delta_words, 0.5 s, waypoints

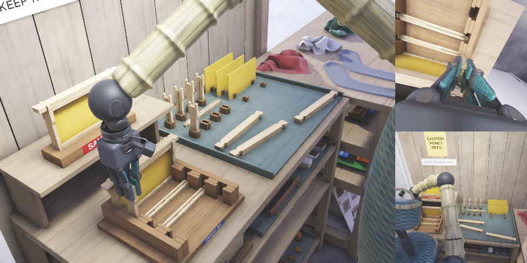R -193 600 689, 1 100 -1, -59 -1 -81, 10. Base. Camera 1614, -3 55 84, 100 5 0

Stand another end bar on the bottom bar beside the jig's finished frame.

R down 17 tipaway 0 close 10 B500500500
